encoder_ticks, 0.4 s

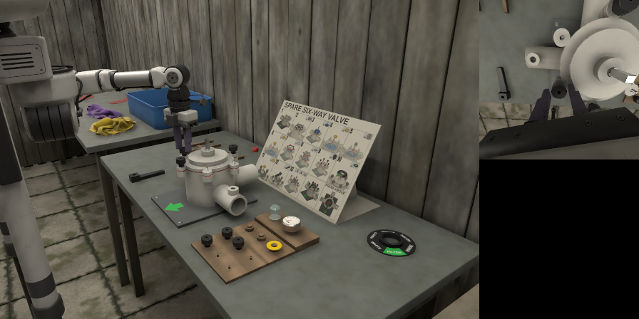R joints -74 92 84 126 85 93 119, 618 72 929, 0 0 -100, 15 -99 0, 34. Torso joints 633. Base. Camera 50 -892 1310, 60 72 -37, 76 -65 -3
1205,3093,3009,3487,3017,3109,3397,34,633,0,0,2048

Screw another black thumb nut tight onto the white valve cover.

1212,3117,2967,3482,2972,3129,3379,40,633,0,0,2048
